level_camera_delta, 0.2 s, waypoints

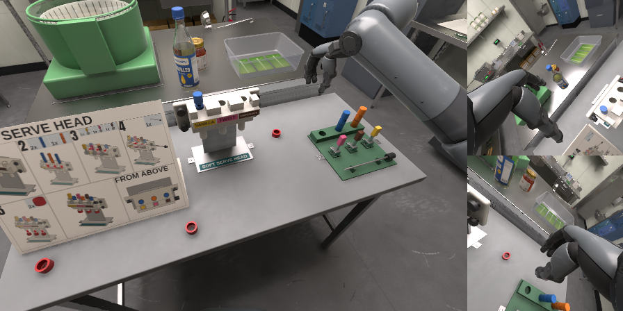R 232 328 545, 2 100 2, -33 -1 94, 33, tips 16 22 124, 26 71 125, 6 72 125, -13 40 67. L -194 68 449, 0 100 0, 0 0 -100, 96, tips 17 13 122, 29 -106 123, 6 -107 125, -18 -107 121. Base. Head 0 50. Camera 551, 0 76 65, 100 0 0

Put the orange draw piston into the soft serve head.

R548517514500501501499t500500500i500500500m500500500r500500500 L500500500 B500500500
